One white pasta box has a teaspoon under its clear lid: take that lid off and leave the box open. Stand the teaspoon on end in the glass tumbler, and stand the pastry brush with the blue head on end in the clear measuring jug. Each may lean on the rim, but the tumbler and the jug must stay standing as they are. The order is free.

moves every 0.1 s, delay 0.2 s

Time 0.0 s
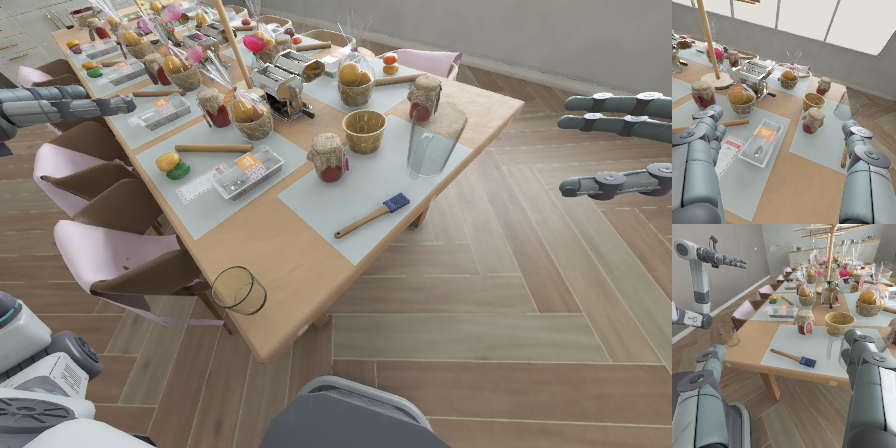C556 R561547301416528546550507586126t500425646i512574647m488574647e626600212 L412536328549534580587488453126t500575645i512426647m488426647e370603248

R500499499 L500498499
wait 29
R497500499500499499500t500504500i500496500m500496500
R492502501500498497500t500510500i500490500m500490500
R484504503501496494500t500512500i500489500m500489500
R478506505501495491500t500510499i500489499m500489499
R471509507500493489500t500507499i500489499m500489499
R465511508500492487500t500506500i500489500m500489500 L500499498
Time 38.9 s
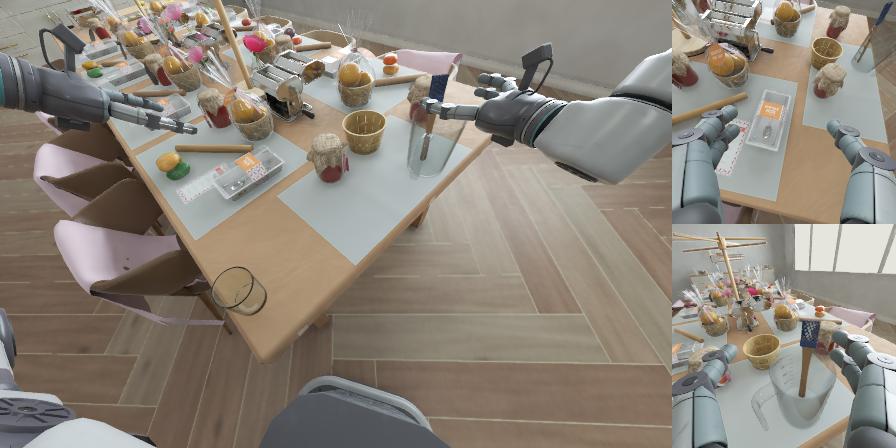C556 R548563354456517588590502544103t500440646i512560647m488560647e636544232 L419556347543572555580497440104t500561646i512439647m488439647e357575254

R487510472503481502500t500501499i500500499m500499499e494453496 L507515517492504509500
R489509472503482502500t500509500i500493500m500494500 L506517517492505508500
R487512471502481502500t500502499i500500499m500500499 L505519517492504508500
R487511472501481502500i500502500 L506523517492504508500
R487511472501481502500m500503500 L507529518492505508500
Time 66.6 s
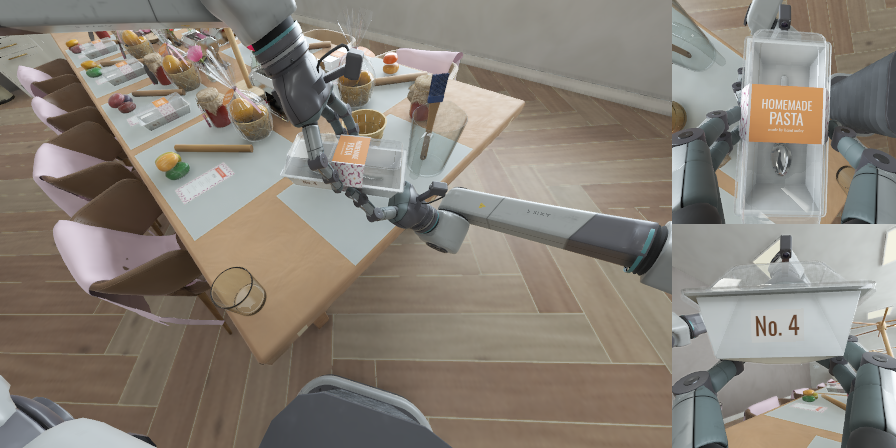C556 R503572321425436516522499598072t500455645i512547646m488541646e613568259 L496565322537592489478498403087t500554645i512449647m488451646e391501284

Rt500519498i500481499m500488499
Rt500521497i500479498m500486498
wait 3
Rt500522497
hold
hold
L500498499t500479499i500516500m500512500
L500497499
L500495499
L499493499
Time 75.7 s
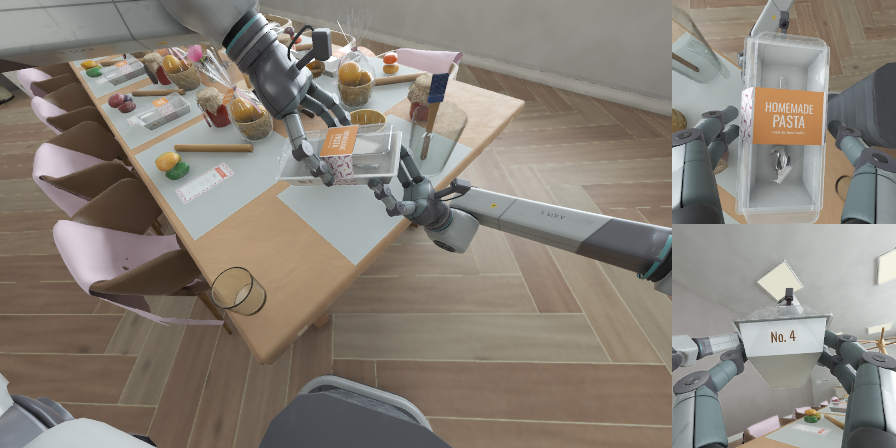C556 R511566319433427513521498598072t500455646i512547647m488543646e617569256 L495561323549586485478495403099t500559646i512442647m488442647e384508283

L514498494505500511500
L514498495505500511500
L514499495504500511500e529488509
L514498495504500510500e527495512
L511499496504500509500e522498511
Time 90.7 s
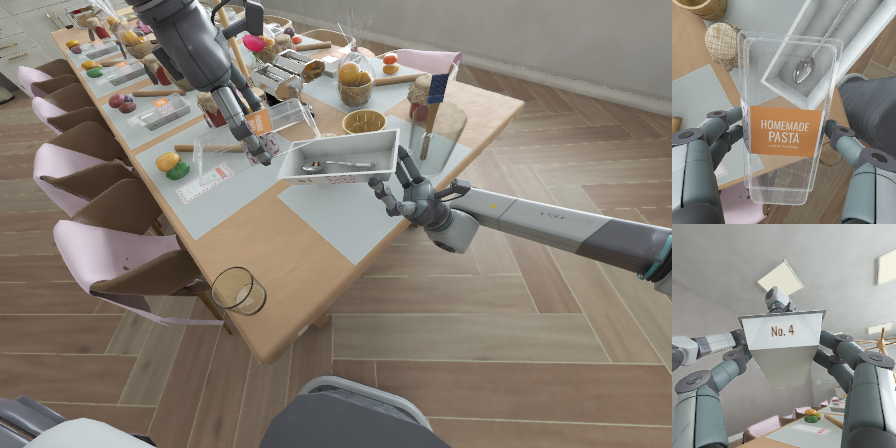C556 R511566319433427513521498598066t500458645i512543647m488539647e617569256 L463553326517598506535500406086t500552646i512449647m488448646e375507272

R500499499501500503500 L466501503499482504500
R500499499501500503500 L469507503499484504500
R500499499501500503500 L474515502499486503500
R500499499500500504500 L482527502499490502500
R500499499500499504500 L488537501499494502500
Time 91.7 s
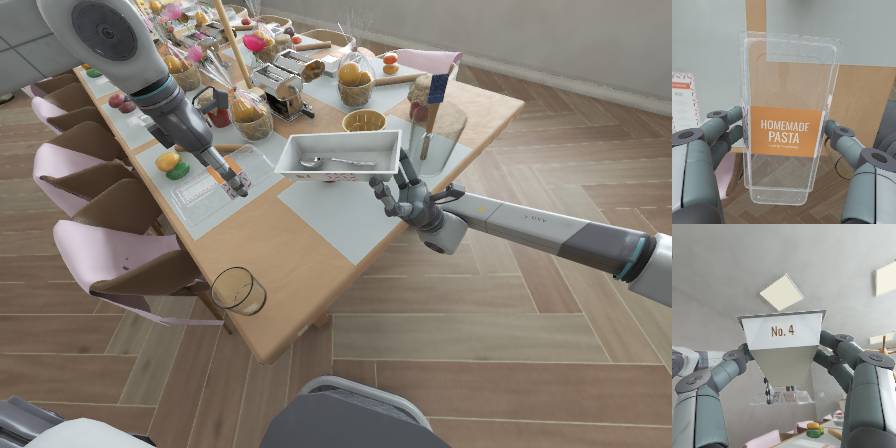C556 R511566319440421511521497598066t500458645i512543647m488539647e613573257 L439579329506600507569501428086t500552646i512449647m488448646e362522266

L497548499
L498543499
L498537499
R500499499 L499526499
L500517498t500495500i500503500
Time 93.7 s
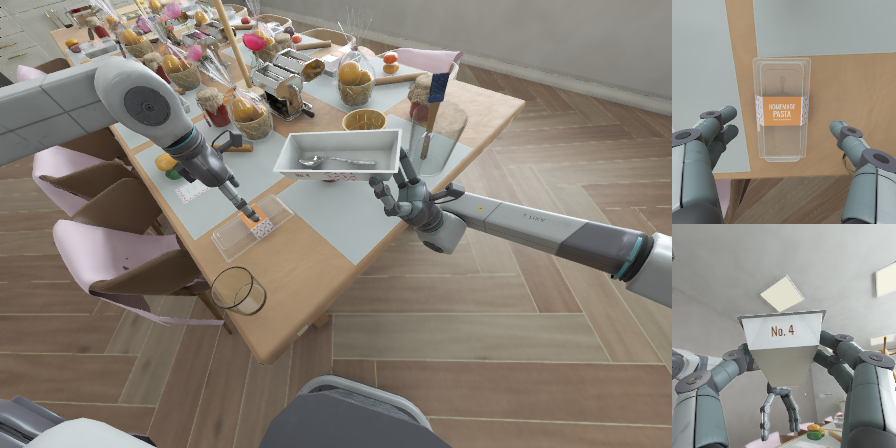C556 R511565319440420510521497598066t500458645i512543647m488539647e613574258 L438591329512599508562499421103t500561646i512441647m488440646e359531264

L503443498502515494500
L505445498502515494500
L508448498503515495500
L516454497503515495500
L525465496502514494500
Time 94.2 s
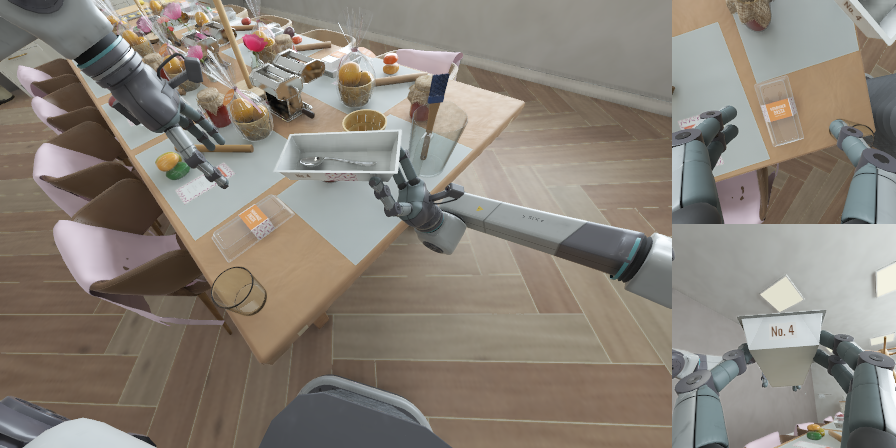C556 R511566319440420510521497598066t500458645i512543647m488539647e613574258 L441559329525597507535498406103t500561646i512441647m488440646e360527262

L537478494502515494500
L546489493503515494500
L553493492503515494500
L554495492502514494500
L555496491502514494500e525483523
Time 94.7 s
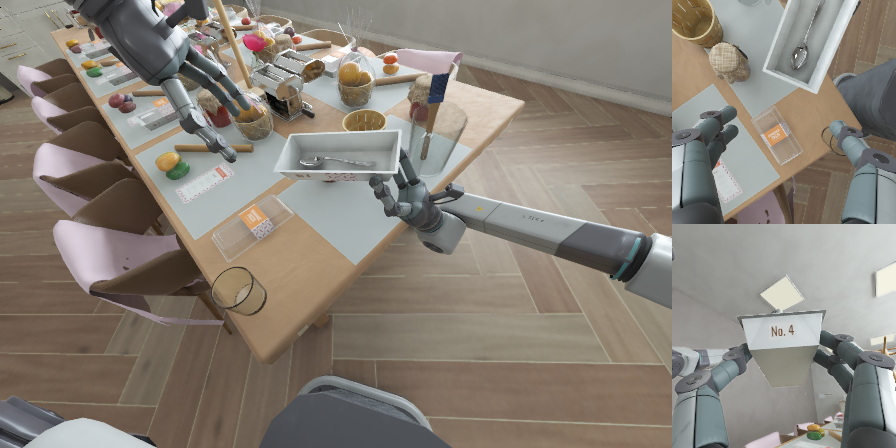C556 R511566319440420510521497598066t500458645i512543647m488539647e613574258 L461548326536593503508500400103t500561646i512441647m488440646e367514268

L554497491503514493500
L548498493503513494500
L541497494502511495500
L531497495501508496500
L519498496501505497500
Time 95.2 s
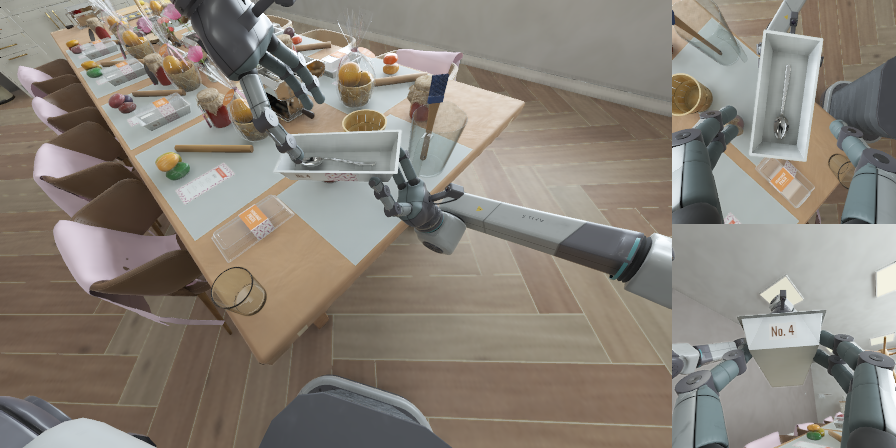C556 R511566319440420510521497598066t500458645i512543647m488539647e613574258 L488547323545589497483505402103t500561646i512441647m488440646e380506278

L508498497
hold
hold
L500499499
hold
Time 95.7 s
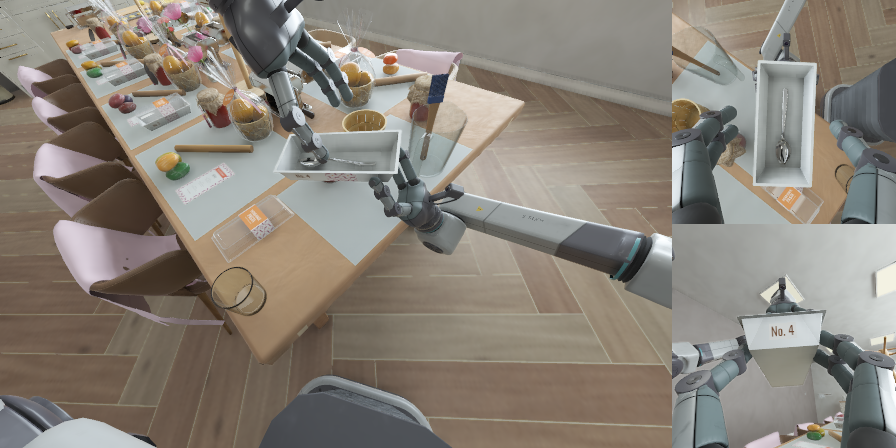C556 R511566319440420510521497598066t500458645i512543647m488539647e613574258 L493547322547588495479506402103t500561646i512441647m488440646e383505280

hold
hold
L500499499
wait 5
L500502498t500499500m500501500
L500507498t500495500i500503500m500504500
L499513499t500497500i500502500m500503500
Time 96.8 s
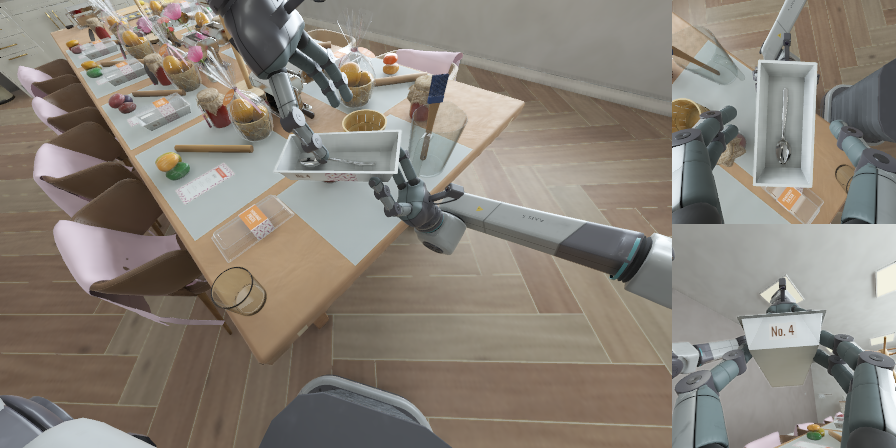C556 R511566319440420510521497598066t500458645i512543647m488539647e613574258 L493547322547588495479506402103t500561646i512441647m488440646e382505280

L499517499i500501500
L500520499t500496501i500503501m500504501
L500520499501500500500t500498500i500505500m500504500
L500517500t500493500i500510500m500509500
L501511499t500491499i500510499m500511499
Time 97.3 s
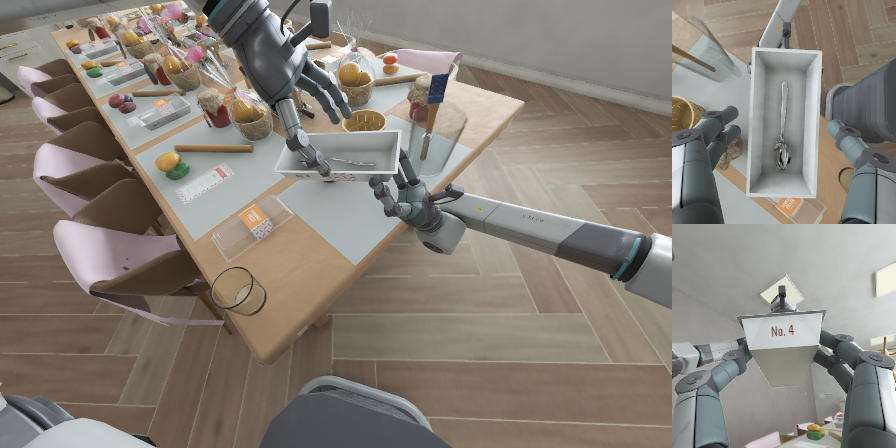C556 R511566319440420510521497598066t500458645i512543647m488539647e613574258 L493555322547588495479506402097t500557646i512443647m488443647e381508281

L502506499i500511500m500512500
L501503499t500494500i500499500m500505500
Lt500504500i500501500m500501500
Lt500500501i500504500m500502500
Lt500496500i500508500m500505500
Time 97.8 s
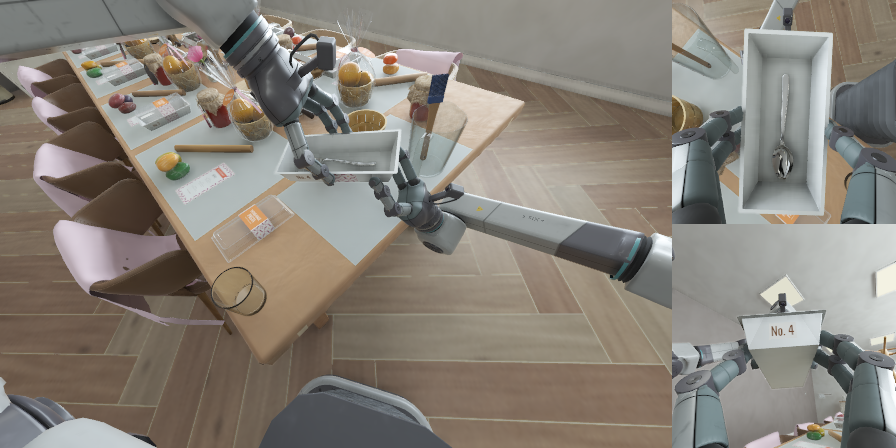C556 R511566319440420510521497598066t500458645i512543647m488539647e613574258 L493561323547588496479507402079t500549645i512452647m488455646e381509282

Lt500493500m500507500
Lt500492500i500510500m500510500
Lt500491500
hold
Rt500514498i500489499m500488498
Rt500505500i500496500m500496500 L500498498
Rt500499500i500501500m500501500 L499497498
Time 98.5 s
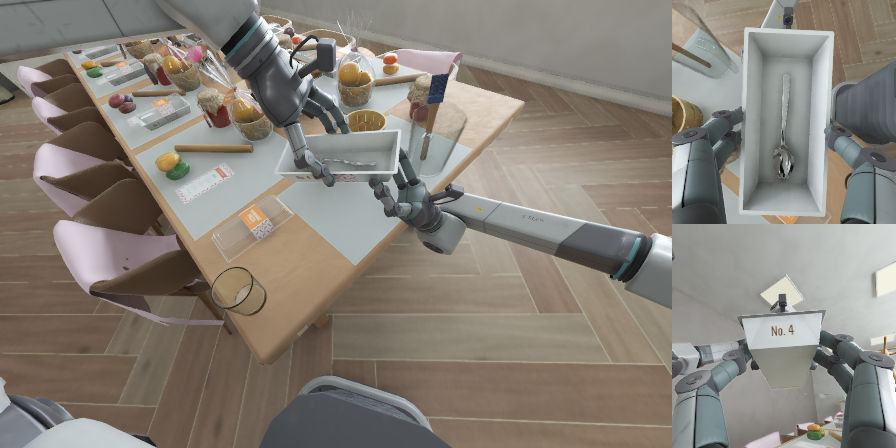C556 R511566319440420510521497598066t500458645i512543647m488539647e613574258 L493562323547588496479507402077t500550646i512454647m488457647e381509282

Rt500499500i500502500 L497495499
Rt500499500i500502500m500502500 L493494501500499500500
Rt500498500i500503500m500503500 L487493505499496501500
Rt500495500i500506500m500508500 L480494509499493501500
Rt500494500 L475497514499489501500
Rt500496500i500503500 L471501517499485501500
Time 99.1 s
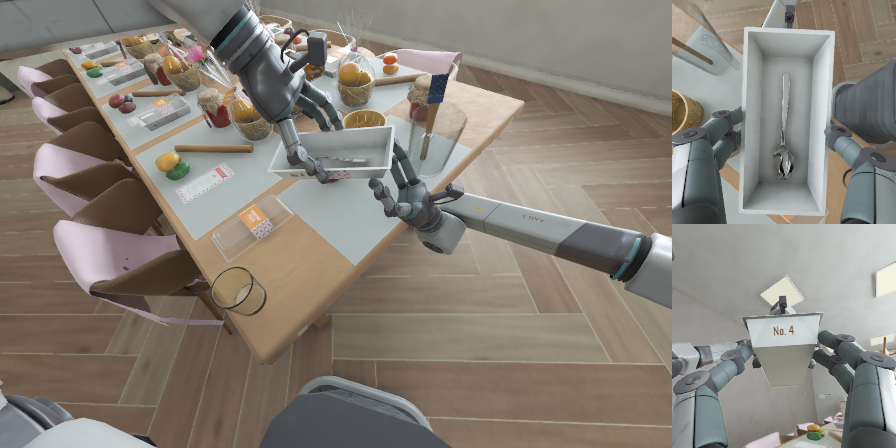C556 R511566319441420510521497598072t500455646i512546647m488542647e613574258 L489560324547588497483506402077t500550646i512454647m488457647e378510279

Ri500500499 L468503520499482502500
Ri500499500 L467504521498481502500
Rm500501500 L467505522498481502500
L467505523498481502500
L467505523499481502500e494507496
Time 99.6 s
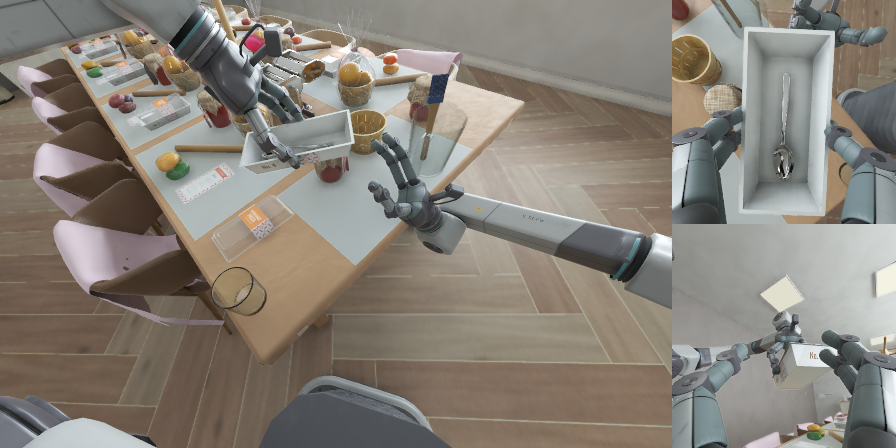C556 R511566319440420510521497598081t500450646i512549647m488548647e613574258 L472561335544589508513503401077t500550646i512454647m488457647e370515273

L467505523499481503500e495506497
L467505523498481503500e496505498
Rt500503500i500498500m500497500 L468505522498481502500
Rt500508500i500492500m500492500 L468506522499482502500
Rt500511500i500488500m500488500 L468508521499483502500
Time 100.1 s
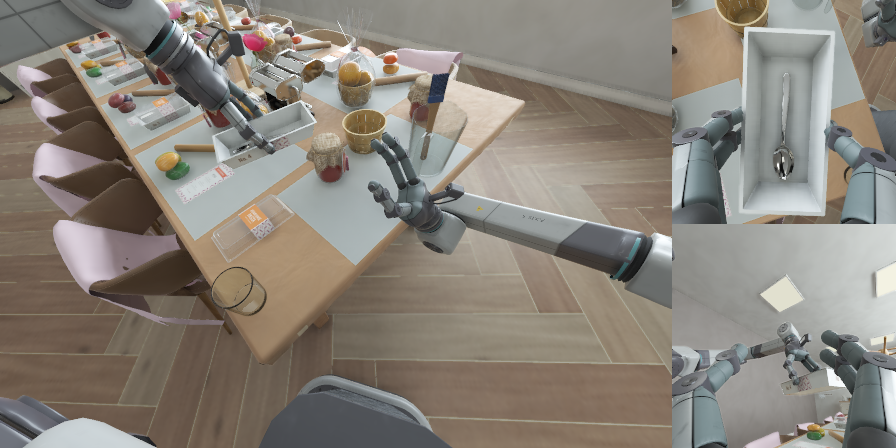C556 R511566319440420510521497598081t500450646i512549647m488549647e613574258 L456565347537591518543501410077t500550646i512454647m488457647e367518270

Rt500509500i500488500m500488500 L471514519499486502500
Rt500508500i500488500m500488500 L475520517499490501500
Rt500510500i500488500m500488500 L479528515500494501500
Rt500512500i500488500m500488500 L481534512
Rt500512500i500488500m500488500 L482537510
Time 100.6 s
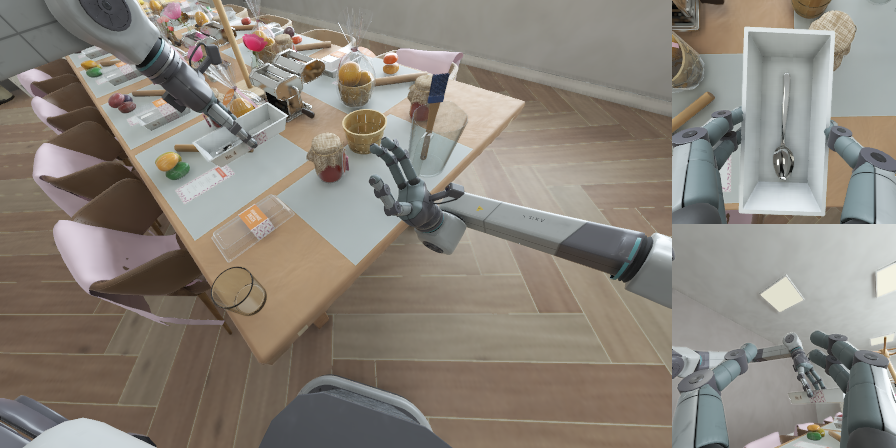C556 R511566319440420510521497598053t500463646i512533647m488533647e613574258 L438574360528593525567499426077t500550646i512454647m488457647e365522269

Rt500511500i500494500m500495500 L483537510
Rt500506500i500495500m500495500 L484537509
Rt500502499i500498499 L485536509500499500500
Rt500506498i500493498m500493498 L488531507
Rt500503499i500497499m500498499 L492526505
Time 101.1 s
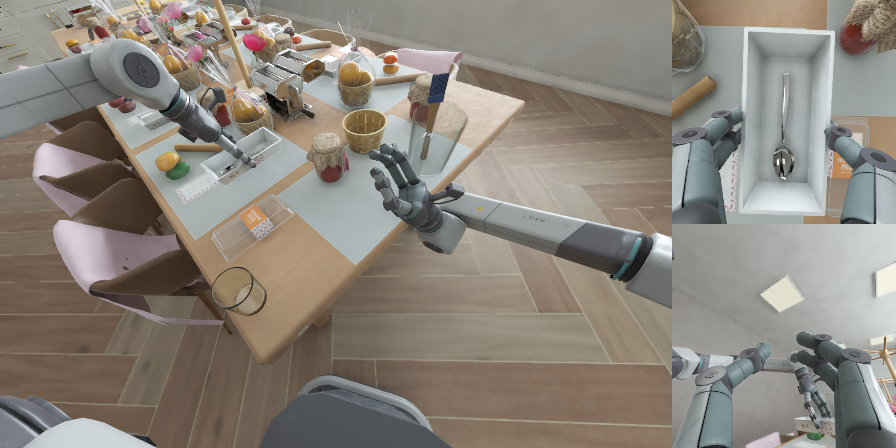C556 R511566319440420510521497598025t500478646i512521647m488521647e613574258 L428595366527593525568500427077t500550646i512454647m488457647e364528271

Rt500507498i500495499m500495498 L496520501
Rt500498501i500502501m500502501 L498516500t500493500i500507500m500506500
L500513499t500498500i500502500m500502500
L500510498t500501500i500499500m500499500
L501505498t500501500i500499500m500499500
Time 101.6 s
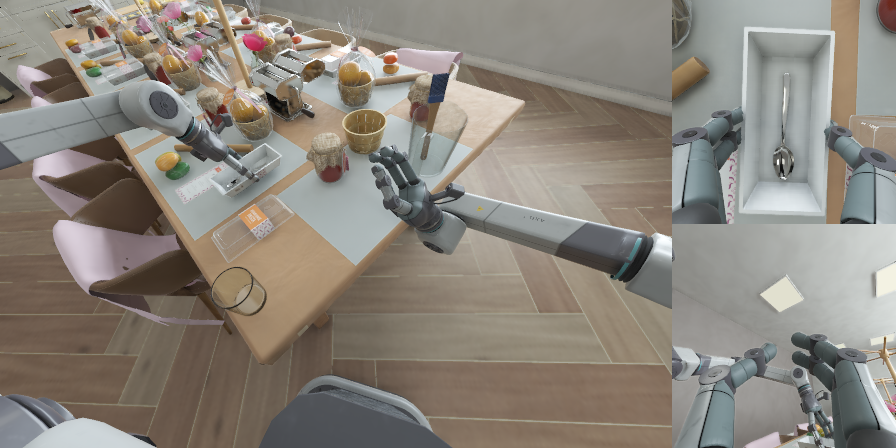C556 R511566319440420510521497598017t500482644i512517646m488517646e613574257 L425608368527593526568500427078t500550646i512454647m488457647e364531273

L500502498t500501500i500498500m500498500
L500500499t500502500i500498500m500498500
L500499499t500505500i500495500m500493500
Lt500509500i500491500m500488500
Lt500506500
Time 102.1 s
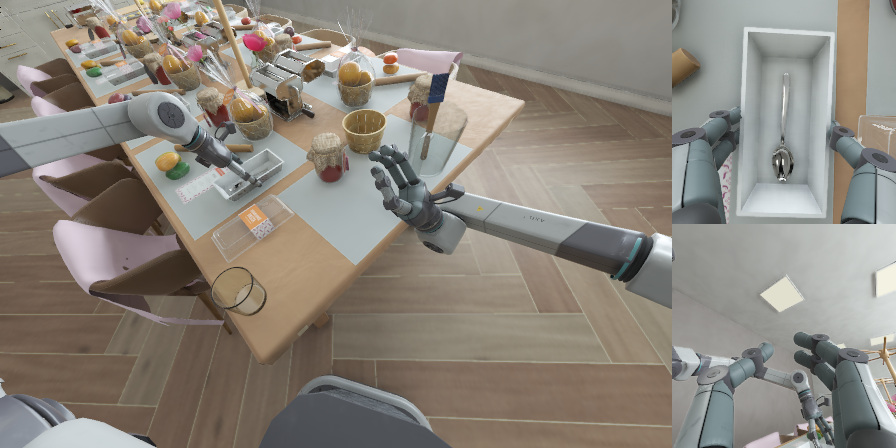C556 R511566319440420510521497598022t500480645i512519647m488519647e613574258 L425611368527593526568500427084t500553645i512451647m488454647e364531273

Lt500502500
Lt500499500
hold
hold
hold
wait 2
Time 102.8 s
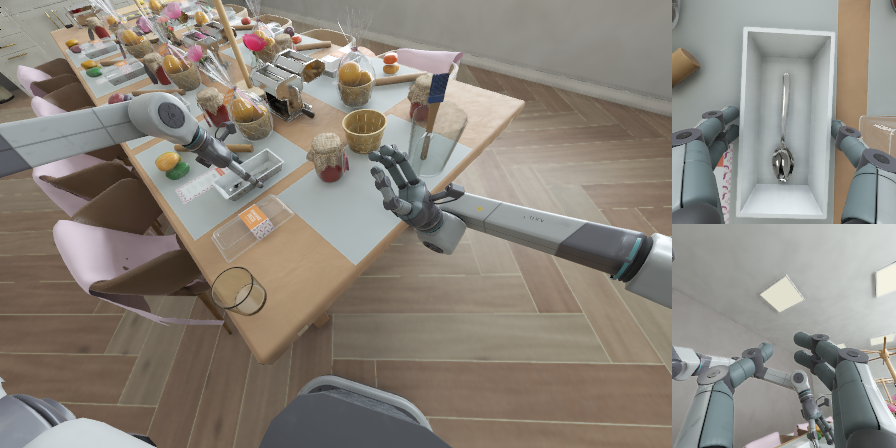C556 R511566319440420510521497598022t500480645i512519647m488519647e613574257 L425611368527593526568500427098t500559646i512443647m488443647e364531273

hold
L501497498
hold
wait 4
L500495498
L500492498
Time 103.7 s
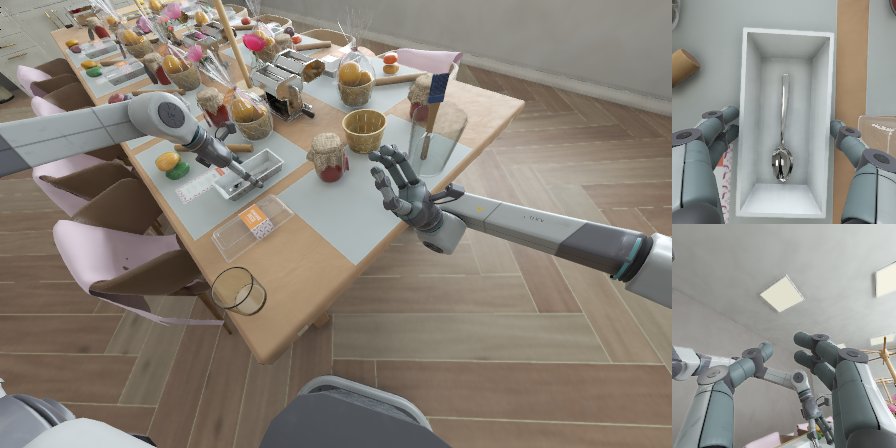C556 R511566319440420510521497598022t500480645i512519647m488519647e613574257 L425611368527593526568500427098t500559646i512443647m488443647e364531273

L500488498
L500485499t500496500i500502500m500502500
L501483499499500501500t500491500i500507500m500508500
L500484498498500502500t500488500i500511500m500511500
L500488498498500503500i500511500m500511500
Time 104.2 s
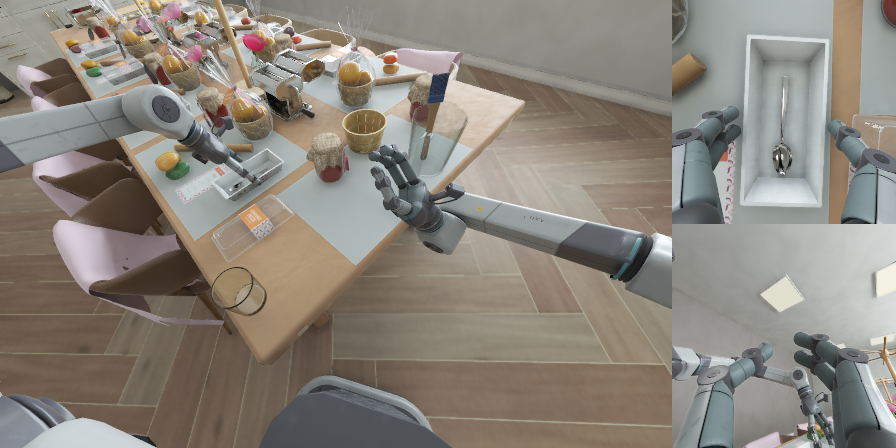C556 R511566319440420510521497598022t500480645i512519647m488519647e613574257 L425607368527593526569500427098t500558646i512443647m488443647e364530272

L500492498497500503500t500494500i500511500m500511500
L500494498497500504500t500496500i500511500m500512500
L499495497497500504500t500495500i500512500m500512500
L499495497497500504500t500494500i500512500m500512500
L499495497496500504500t500492500i500512500m500512500
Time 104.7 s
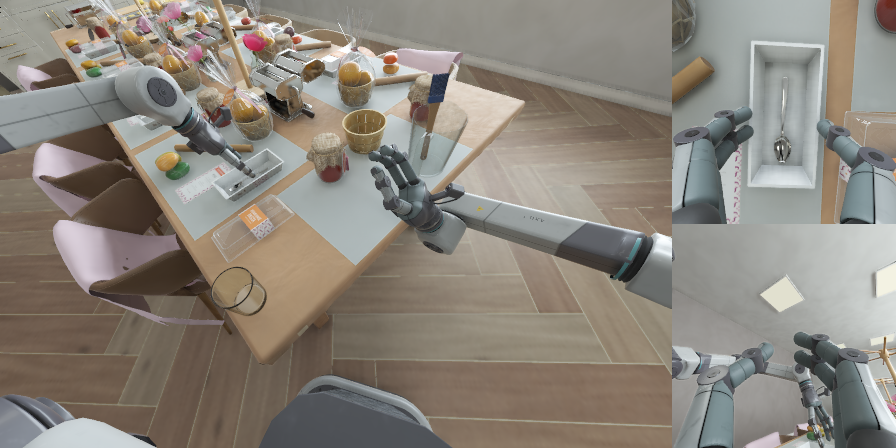C556 R511566319440420510521497598022t500480645i512519647m488519647e613574257 L425602368522595521568500427067t500545646i512461647m488461647e367526274

L500496498496500504500t500488500i500513500m500512500
L500496498497500504500t500488500i500513500m500513500
L499495498497500503500t500488500i500512500m500512500
L499495497497500503500t500488500i500506500m500506500e508498509
L499495497497500503500t500487500i500505500m500504500
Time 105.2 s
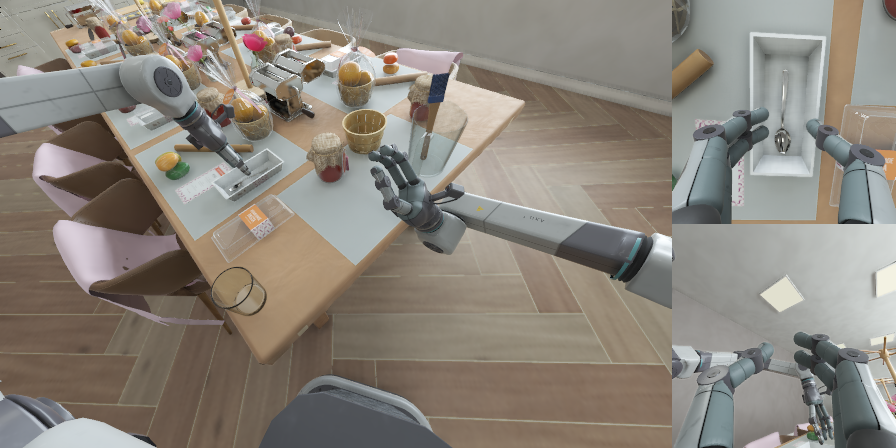C556 R511566319441420510521497598022t500480645i512519647m488519647e613574257 L424601367516598515568500427037t500532646i512477647m488477647e370522277

L500496498497500503500t500497499i500504499m500504499
L500497498498500503500t500496498i500506498m500506498
Lt500499500i500501500m500501500
Lt500495499i500501499m500501499
L500497499t500493499i500503499m500503499
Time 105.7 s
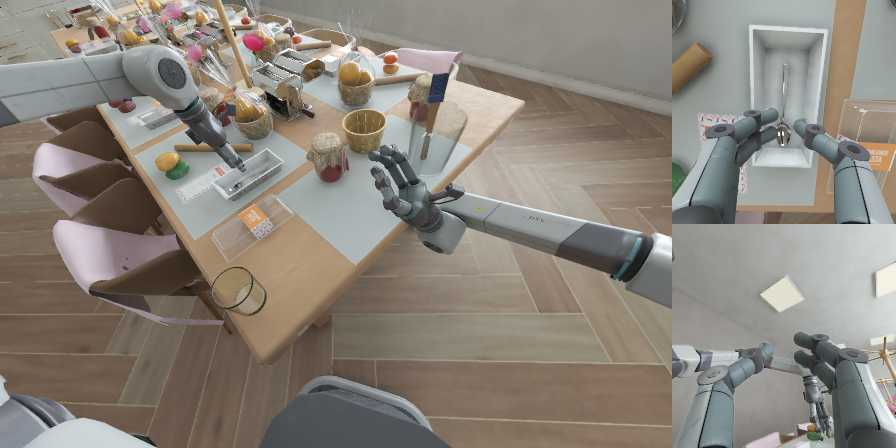C556 R511566319441420510521497598022t500480645i512519647m488519647e613574257 L423600366510599510568500427014t500519645i512488646m488488646e372520279

Lt500500501i500498501m500498501
Lt500501500i500499500m500499500
Lt500502501i500497501m500497501
hold
hold
L501501499499500501500
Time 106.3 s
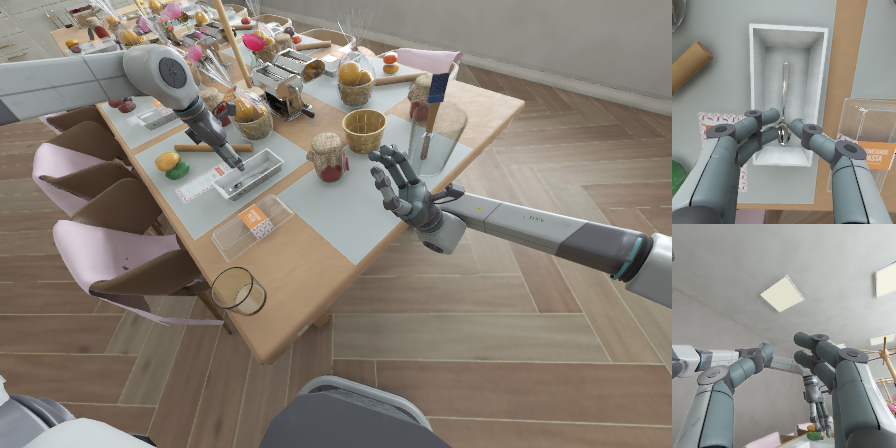C556 R511566319440420510521497598022t500480645i512519647m488519647e613574257 L423599366510599510568500427013t500516645i512486646m488486646e373520279

L501505499497500503500
L502510499495500505500
L502514499494500506500
L501515499495500506500
L501514499497500504500
L500512499499500502500
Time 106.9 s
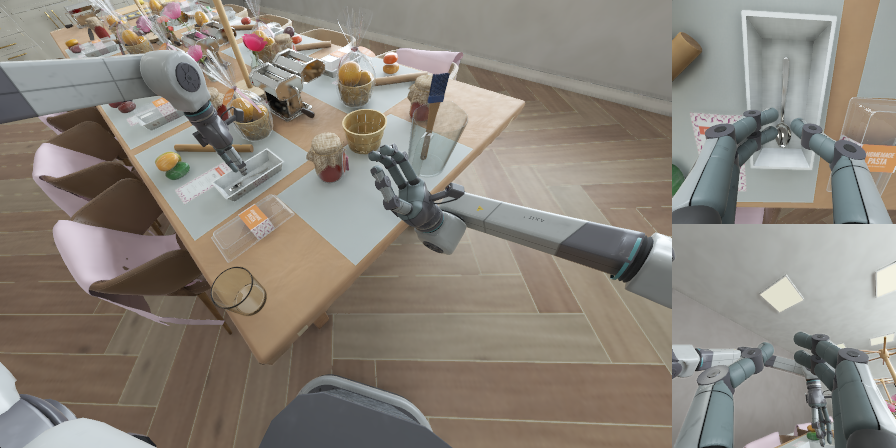C556 R511566319441420510521497598022t500480645i512519647m488519647e613574257 L423605366503600502568499427013t500516645i512486647m488486647e379519286

L500510499t500498500i500503500m500503500
L500508498t500495500i500505500m500505500
L501506499500500500500i500505500m500505500
L501504499t500495500i500505500m500505500
L501501499t500495500i500505500m500505500
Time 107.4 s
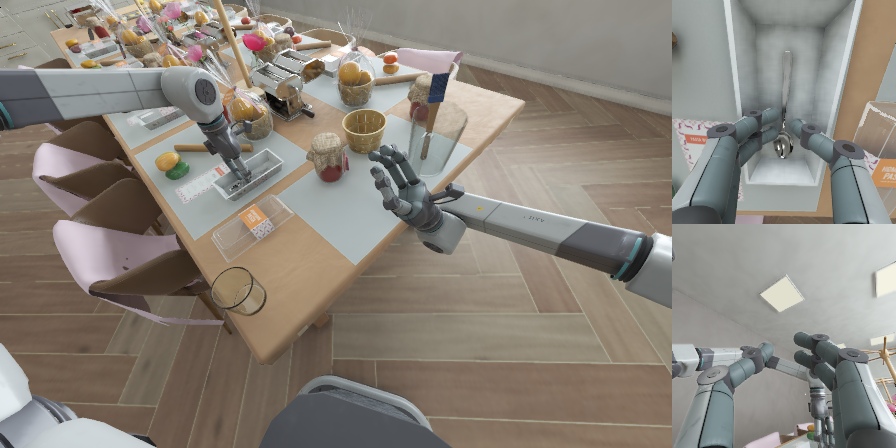C556 R511566318440420510521497598022t500480645i512519647m488519647e613574257 L423612367500600500568500427007t500513645i512489647m488489647e381520288

Lt500501500i500501500m500503500
L500499498t500497498i500503498m500502498
Lt500494497i500505497m500504497
Li500504498m500503498
hold
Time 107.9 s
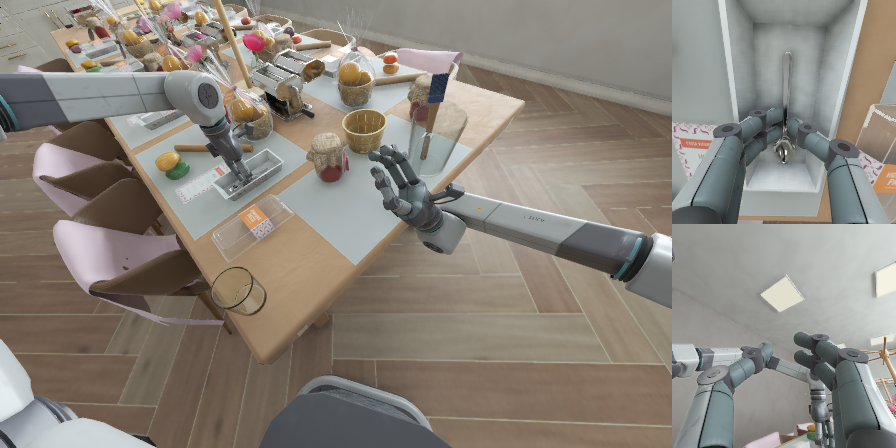C556 R511566319440420510521497598022t500480645i512519647m488519647e613574257 L423613367500600500568500427002t500511645i512491647m488492646e381520288

Lt500495498
hold
hold
hold
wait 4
R498498500498500499500
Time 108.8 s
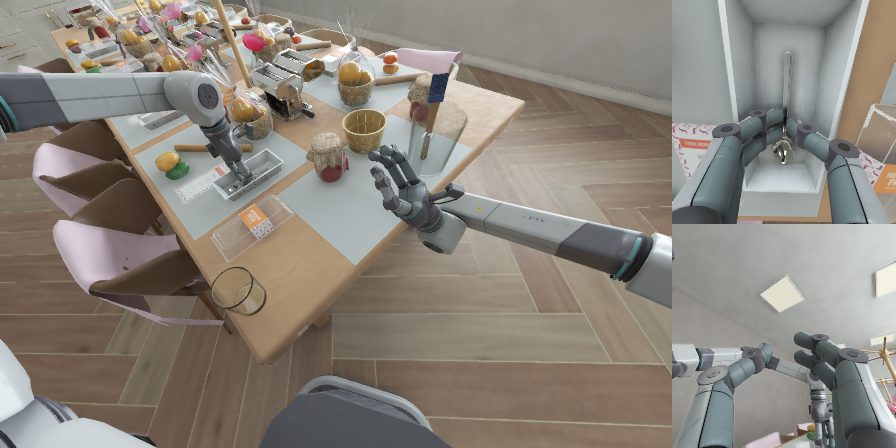C556 R511566319440420510521497598022t500480645i512519647m488519647e613574257 L423613367500600500568500427002t500510645i512492646m488492646e381520288

R495498502496501498500 L500497499
R491497505494501497500 L500494499
R487496507492501495500 L501492498
R482494509489501492500e500489504 L501489498
R478494512486502491500e500486505 L501486498
R475494514484502490500 L501481499
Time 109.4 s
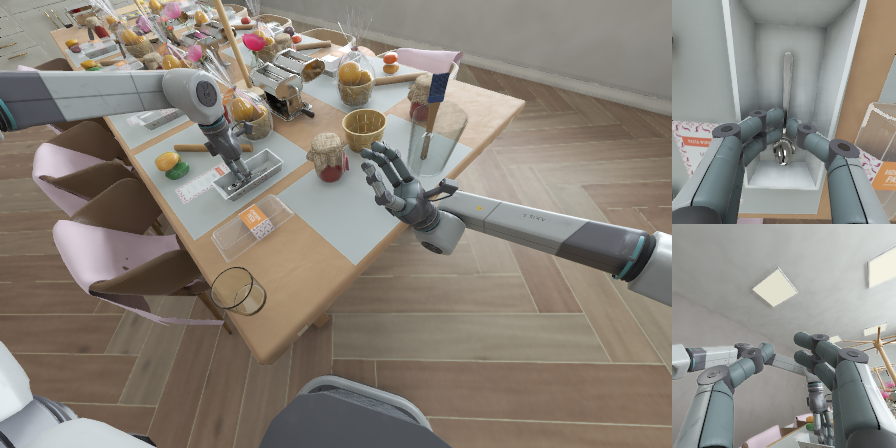C556 R506565322436426519522506597022t500480645i512519647m488519647e614571258 L423611366500600500568500427002t500510645i512492646m488492646e381520287

R474494515483501490500 L501478498
R474493515484501489500 L502475498502500499500
R475493514484502489500 L503473496504499497500
R475493514484502490500 L504471495506498494500
R474493515484502490500 L505469493509498492500
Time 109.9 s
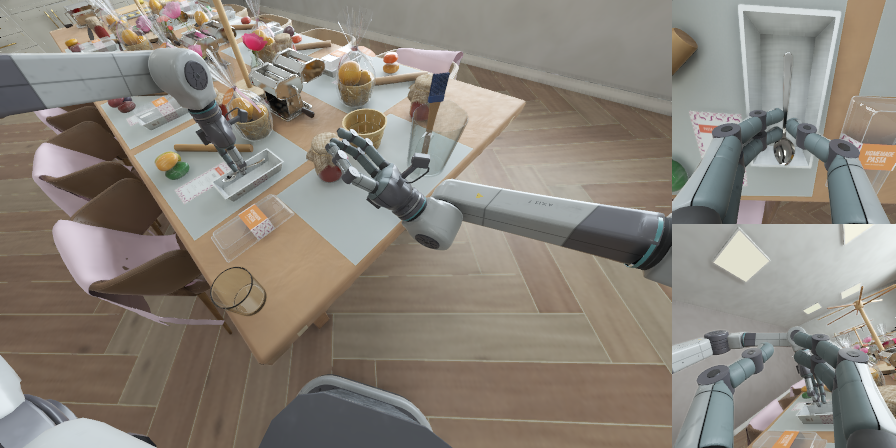C556 R492563331424448540528529591022t500480645i512519647m488519647e613564261 L424601366502600502569500427002t500510645i512492646m488492646e378517283

R474493515484502489500e488486511 L506470492511498491500
R473493515483502489500e486486512 L508469491512497489500
R475493515484502490500e484490512 L509470490513497489500
R477494514485502491500e483493512 L509471490513497489500
R479494512487502492500 L510471490513497488500
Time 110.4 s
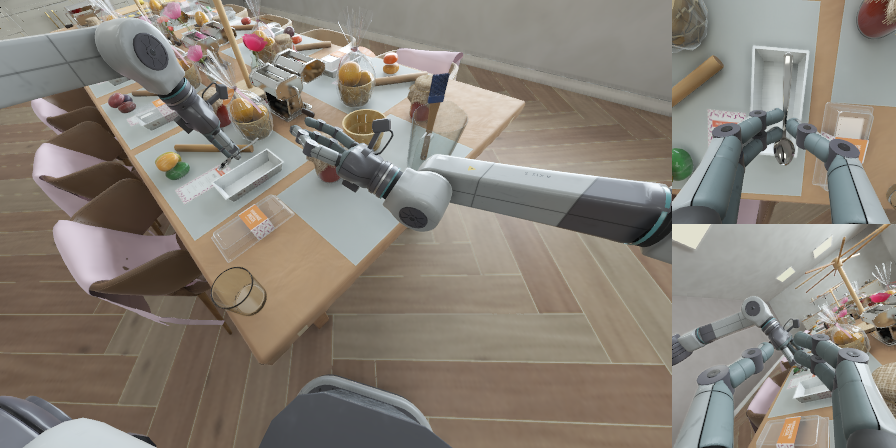C556 R479561339419475553537547580022t500480645i512519647m488519647e608559265 L427587364516597519572502430002t500510645i512492646m488492646e368519273

R483494508490501493500 L510474489513497488500
R488496505493501495500 L512478487513497488500
R494496503496501497500 L515482485513497488500
R498497501 L520487483513497488500
R500497500499500500500 L522492481513497489500
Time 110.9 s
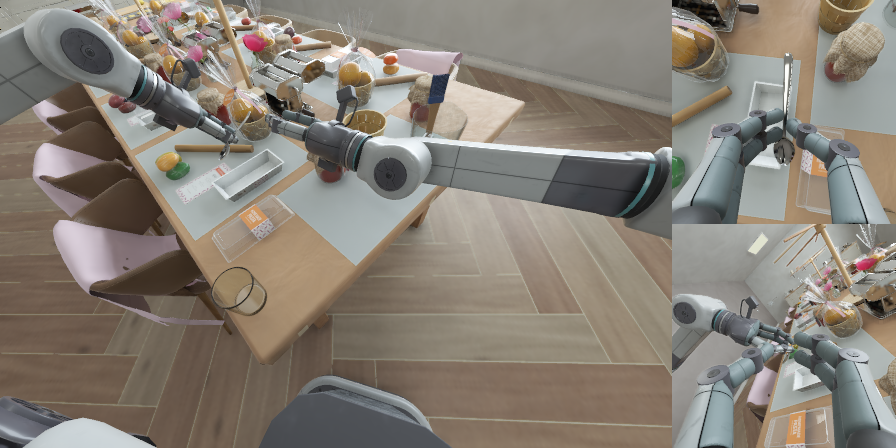C556 R468560346418499558547557567022t500480645i512519647m488519647e600548271 L434573359535582545576502435002t500510645i512492646m488492646e355542258

L523496480513497489500e498551487
L522497481512497489500e501545487
L520498483511497490500
L517498486509498492500
L512498489506499495500
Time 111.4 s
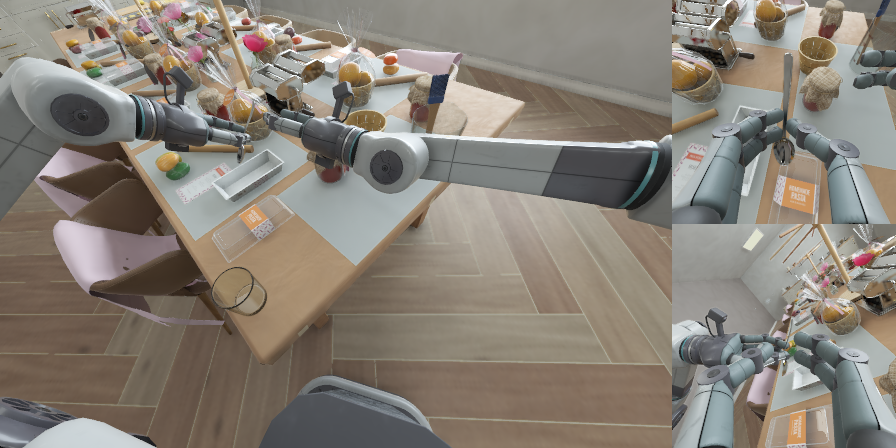C556 R468560347418500558547558566022t500480645i512519647m488519647e600548271 L446570350547561564580501441001t500510645i512492646m488492646e355569251

L507498493504500497500
L503498496
hold
hold
hold
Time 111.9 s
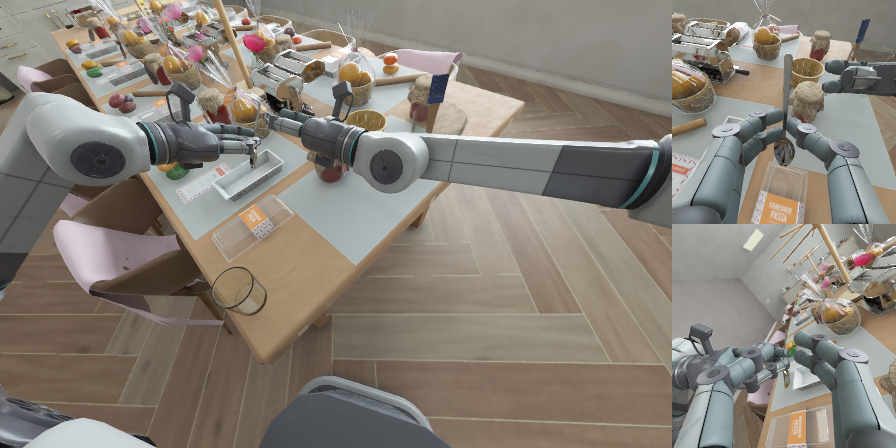C556 R468560347418500558547558566022t500480645i512519647m488519647e600548271 L450569347550551570581500442001t500510645i512492646m488492646e356575249

hold
R500498497 L501499499
hold
L501499498
hold
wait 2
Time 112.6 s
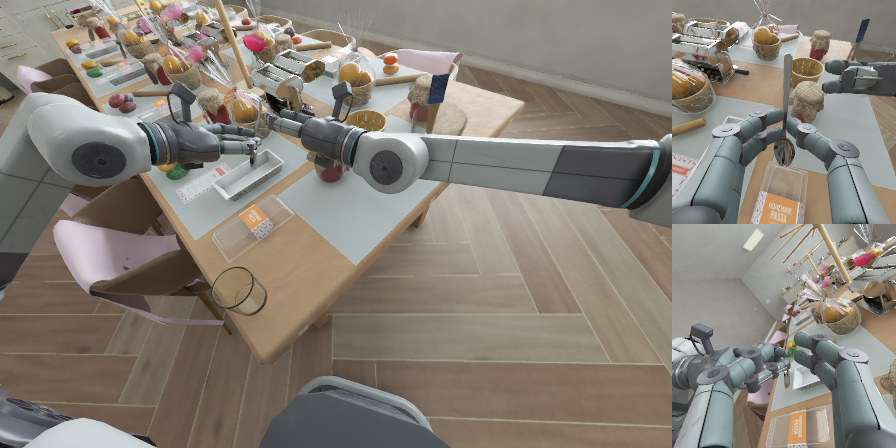C556 R468560346418500558547558566022t500480645i512519647m488519647e600547271 L450570347550552570581500442001t500510645i512492646m488492646e356575249

hold
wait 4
Lt500494498m500502500
hold
hold
Lt500496498m500504498
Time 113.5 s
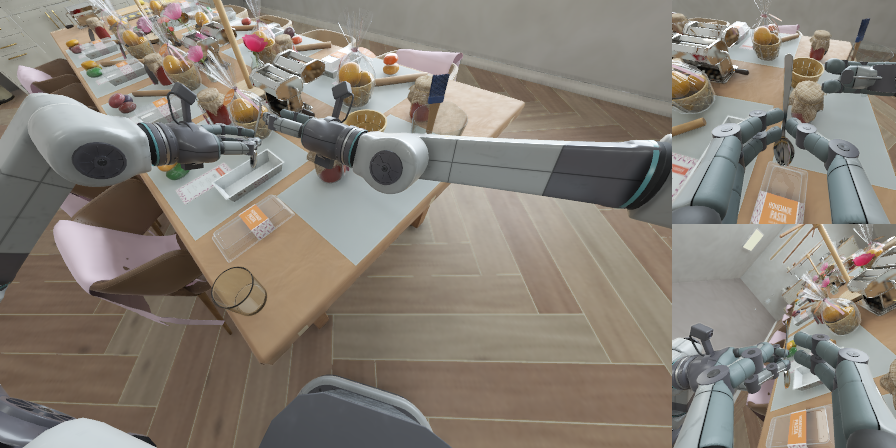C556 R468560346418500558547558566022t500480645i512519647m488519647e600547271 L450570347550552570581500442001t500509645i512491646m488491647e356575249

hold
hold
R500498498498501500500 L501498499501499502500t500501500m500501500
R500497498496502499500 L501498499501499504500t500501501i500500501
R499496499493503498500 L502498498502500507500
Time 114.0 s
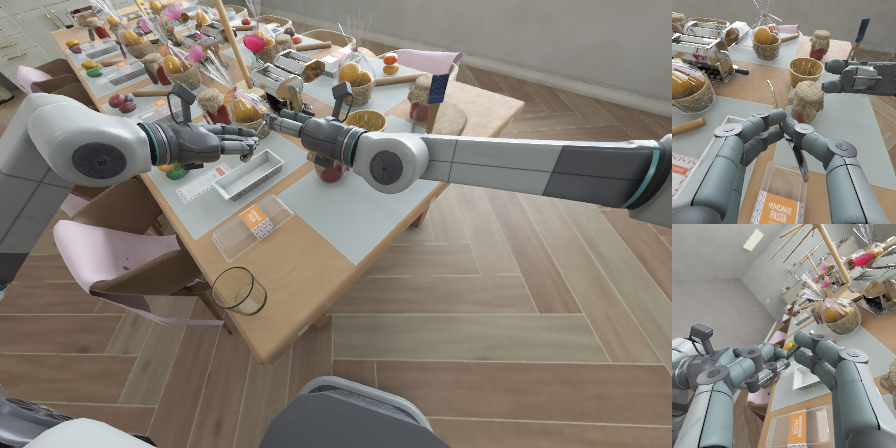C556 R468560346419500558547558566022t500480645i512519647m488519647e600547271 L450570347550552570581500442000t500506643i512495645m488493646e356575249

R499497500489505498500 L502498497503500510500
R499497501486506497500 L503498497503500514500t500499500m500502500
R501498502484507497500 L504497497504500516500
R501498502483508497500 L505497497504500516500i500501500
R501497503483508496500 L504498498504500516500m500502499
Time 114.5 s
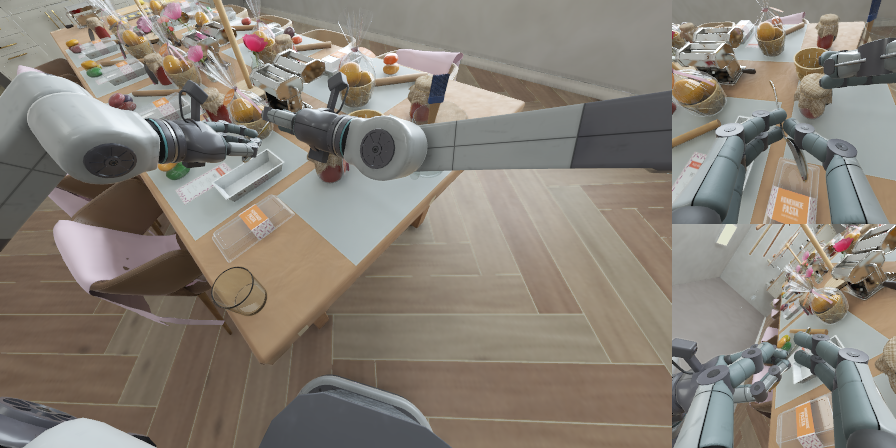C556 R467560347424517563555569547022t500480645i512519647m488519647e593523270 L451570347538557573579521443000t500507644i512495646m488493647e354561254

R500496503483508496500 L504498498504500516500t500498500
R500497502483507496500 L504498497504500515500m500502499
R500497502483507496500 L504498497504500514500
R500497503483508497500 L504498497503501512500i500501499m500503499
R499497504483508497500 L503498498502501509500t500498499
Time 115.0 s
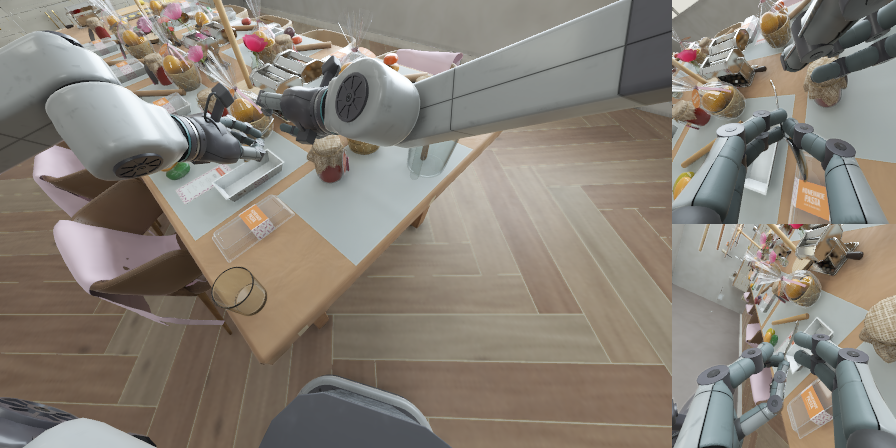C556 R467560350435542563564575516022t500480645i512519647m488519647e578499262 L453570346521560577570546445000t500507645i512495646m488494646e356535259

R499497503483508496500 L501498498501500506500
R500497503483507496500 Li500501500
R500496503483507497500
R500497503485507497500e469496495 L501499499
R500498502488506497500
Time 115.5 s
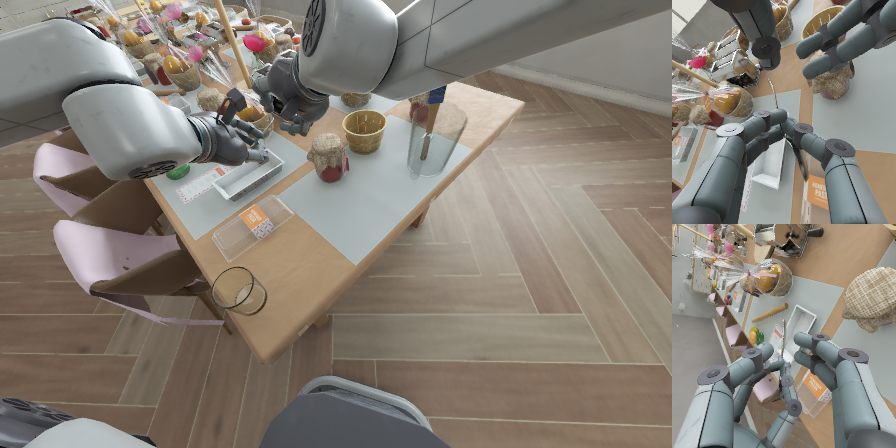C556 R467560352446565554569571484022t500480645i512519647m488519647e559487254 L453570346516560578565553446000t500507645i512496646m488494646e359527261

R501498501491504498500 L501498499
R500497500494502499500e492505505 L501497499501500500500
R501498499
hold
hold
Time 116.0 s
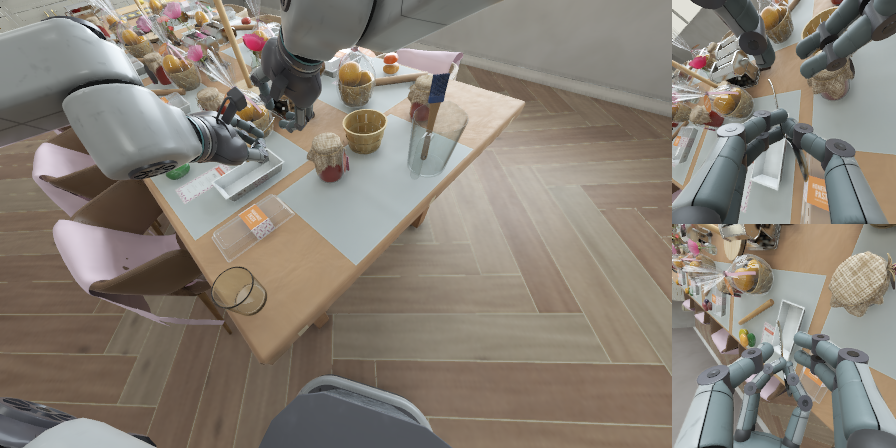C556 R467559353452574547569565469022t500480645i512519647m488519647e552487253 L453569346516560579565554446000t500507645i512496646m488494646e359526261

L500498498
hold
hold
R501498499
R502499500
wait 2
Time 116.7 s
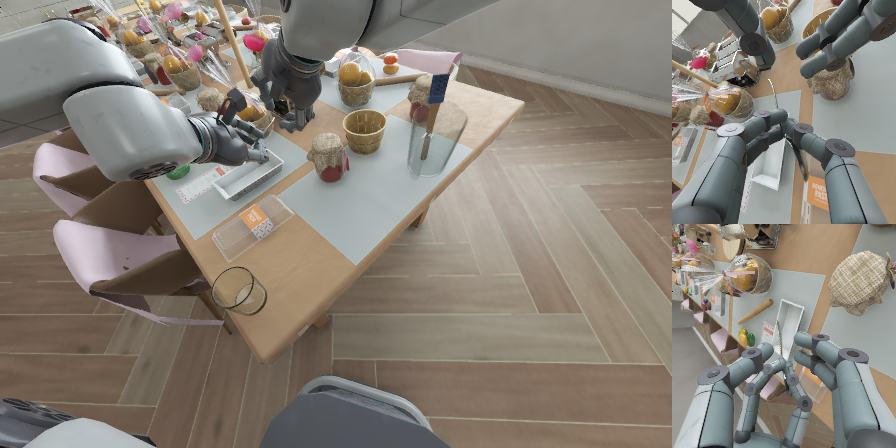C556 R467559353452574547569565469022t500480645i512519647m488519647e552487253 L453569346516560579565554446000t500507645i512496646m488494646e359526261

hold
hold
hold
hold
hold
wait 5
